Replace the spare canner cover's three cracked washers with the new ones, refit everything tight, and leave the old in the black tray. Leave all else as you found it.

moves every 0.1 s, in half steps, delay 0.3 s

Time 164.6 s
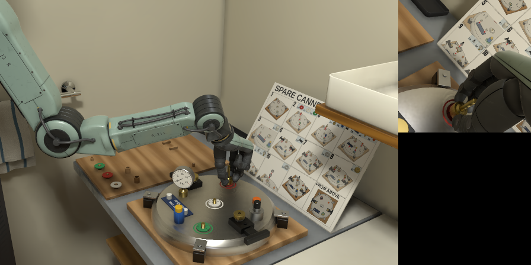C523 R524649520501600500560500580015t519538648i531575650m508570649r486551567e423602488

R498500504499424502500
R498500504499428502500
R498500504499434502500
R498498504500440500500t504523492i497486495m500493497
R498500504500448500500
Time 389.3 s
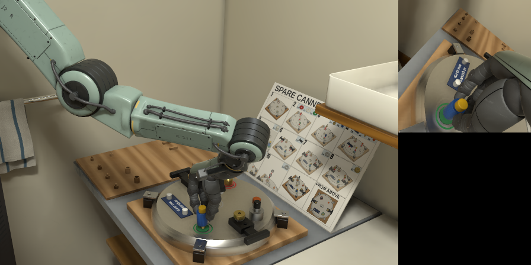C523 R507643471500600500452500588008t519540648i532576651m508558648r487552567e445568468

R502498501
R504498502503500504500t505512497i498487496m500501500
R506496501503502506500
R505496498502500505500
R503498499500500504500t503512497i497486496m500498499
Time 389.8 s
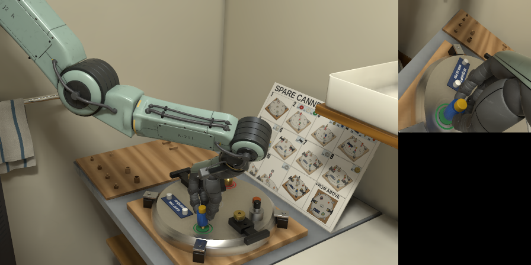C523 R507643471499600500452499588008t519540648i531576651m508558648r487552567e446568468

hold
hold
Ri498486495
Rm500501500
hold
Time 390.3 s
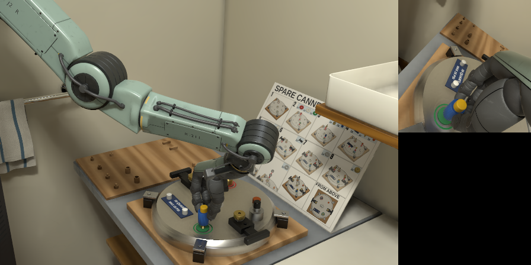C523 R508642471495600501452497588009t520539649i531576651m508557647r487552567e450564467

R502500501499500502500
R501502503496500503500
R501502503496500503500
R500506504496500503500
R499508502496500503500
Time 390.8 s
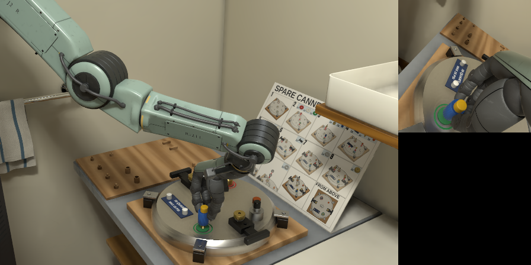C523 R508642471494600500452497588009t520538649i531575651m508557647r487552567e451564467

R498510499
R500508500
R500506500
hold
R500502500
